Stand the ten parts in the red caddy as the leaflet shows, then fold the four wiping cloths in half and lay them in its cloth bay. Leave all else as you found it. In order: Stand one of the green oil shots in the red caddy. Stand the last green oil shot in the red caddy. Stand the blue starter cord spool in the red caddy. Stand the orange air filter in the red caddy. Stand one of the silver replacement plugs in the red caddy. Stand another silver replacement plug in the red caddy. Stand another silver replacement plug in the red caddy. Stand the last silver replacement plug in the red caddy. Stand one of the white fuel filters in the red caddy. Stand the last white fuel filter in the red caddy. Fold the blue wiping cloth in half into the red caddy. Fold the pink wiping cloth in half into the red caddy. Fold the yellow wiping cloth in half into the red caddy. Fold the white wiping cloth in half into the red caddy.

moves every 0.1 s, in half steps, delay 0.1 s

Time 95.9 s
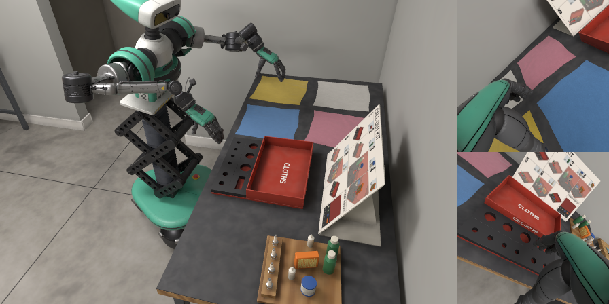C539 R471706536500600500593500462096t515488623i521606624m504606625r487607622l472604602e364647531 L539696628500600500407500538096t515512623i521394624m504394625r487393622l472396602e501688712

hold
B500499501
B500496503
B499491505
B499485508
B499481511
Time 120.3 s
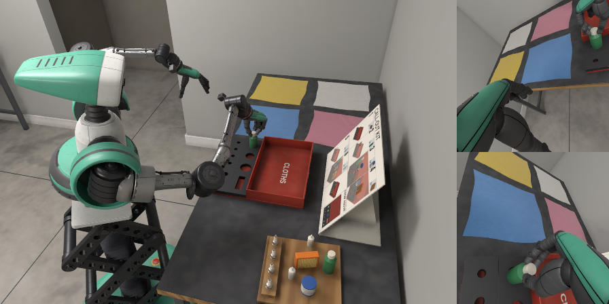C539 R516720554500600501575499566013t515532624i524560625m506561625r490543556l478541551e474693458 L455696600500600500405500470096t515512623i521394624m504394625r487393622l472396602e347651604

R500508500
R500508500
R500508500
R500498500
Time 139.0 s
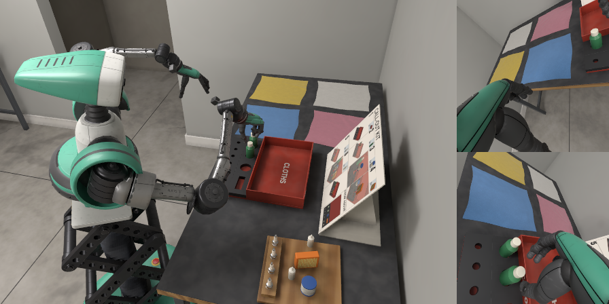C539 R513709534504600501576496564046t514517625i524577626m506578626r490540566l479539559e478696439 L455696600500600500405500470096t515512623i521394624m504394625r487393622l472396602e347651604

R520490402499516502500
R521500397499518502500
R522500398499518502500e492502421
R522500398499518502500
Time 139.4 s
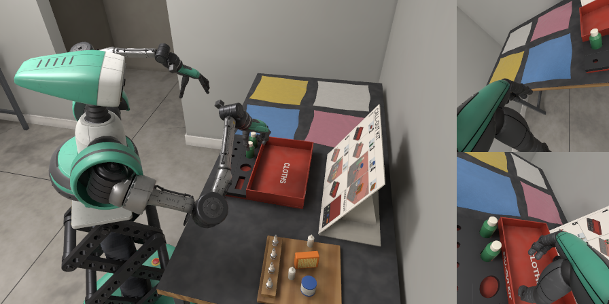C539 R517707514503600502584497555054t514512624i524582626m506582626r490540566l479539559e476698423 L455696600500600500405500470096t515512623i521394624m504394625r487393622l472396602e347651604

R521500397499518502500
R522500396498518503500
R521500397498518503500
R522500398499518502500
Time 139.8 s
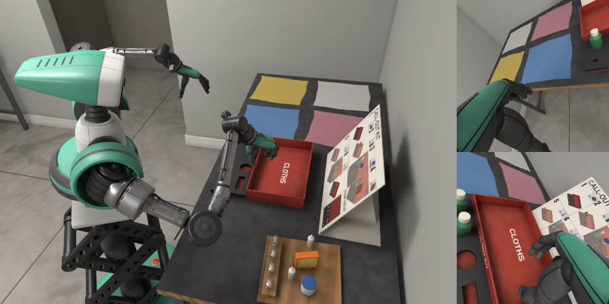C539 R521707492501600501590498543054t514512624i524582626m506582626r490540566l479539559e472698407 L455696600500600500405500470096t515512623i521394624m504394625r487393622l472396602e347651604

R521500397499518502500
R521500397499518502500
R522500398500518503500e465478432
R522500398499518502500
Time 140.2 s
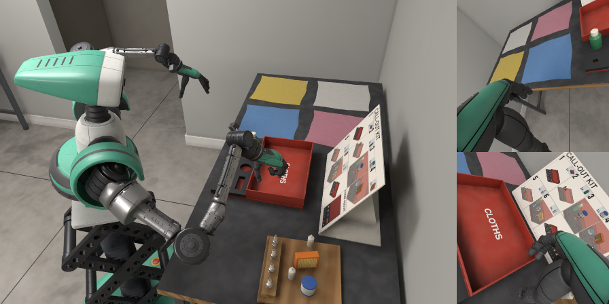C539 R526707470501600500595499531054t514512624i524582626m506582626r490540566l479539559e464695392 L455696600500600500405500470096t515512623i521394624m504394625r487393622l472396602e347651604

R522502398499518502500
R522504398499516502500
R523504397500514500500
R525504398500512500500
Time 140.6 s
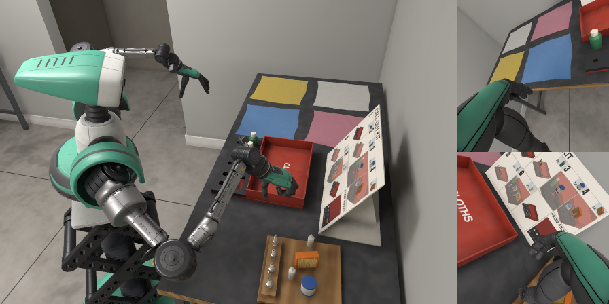C539 R530708448499600500598501519054t514512624i524582626m506582626r490540566l479539559e455689380 L455696600500600500405500470096t515512623i521394624m504394625r487393622l472396602e347651604

R525506398500510500500
R525508398500512500500
R524508400500512500500
R524508400498510499500
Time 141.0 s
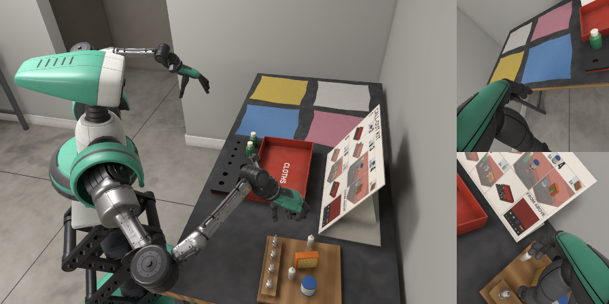C539 R536710427499600500599501511054t514512624i524582626m506582626r490540566l479539559e446680371 L455696600500600500405500470096t515512623i521394624m504394625r487393622l472396602e347651604

R525508398498510499500
R525508398500512500500
R526510401500512500500
R523522408500510500500
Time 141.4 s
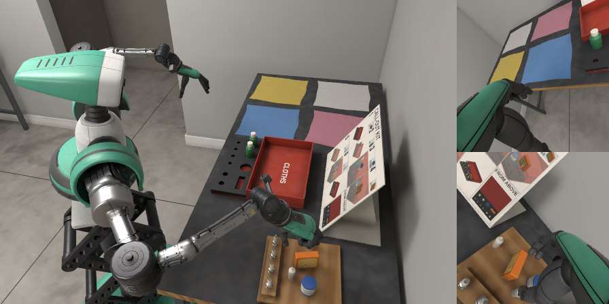C539 R541711405499600500600501503054t514512624i524582626m506582626r490540566l479539559e440671367 L455696600500600500405500470096t515512623i521394624m504394625r487393622l472396602e347651604

R521538422498510499500
R516550450
R509554477
R505544493
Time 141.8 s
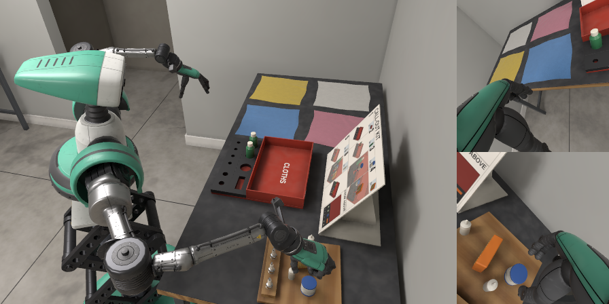C539 R545720391499600500600501498054t514512624i524582626m506582626r490540566l479539559e440670367 L455696600500600500405500470096t515512623i521394624m504394625r487393622l472396602e347651604

R503528500
hold
R499504502
hold
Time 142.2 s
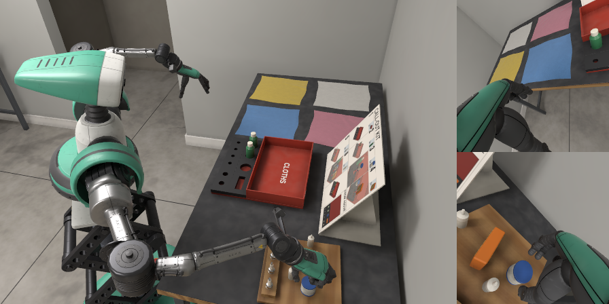C539 R545725391499600500600501498054t514512624i524582626m506582626r490540566l479539559e440671367 L455696600500600500405500470096t515512623i521394624m504394625r487393622l472396602e347651604

hold
R500502500
R500506500
R502514501501500498500
